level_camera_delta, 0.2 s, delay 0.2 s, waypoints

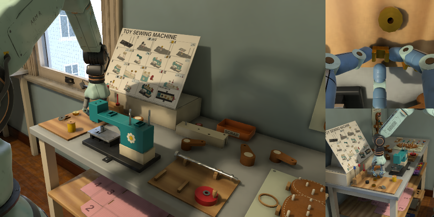R -236 414 915, 0 100 0, 92 0 39, 19, tips 0 -18 146, 16 11 146, -12 7 144. Base. Camera 435, 2 37 93, 100 -5 0

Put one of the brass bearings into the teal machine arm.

R500482500500500500485t500504498i495495498m500500500 B500501500
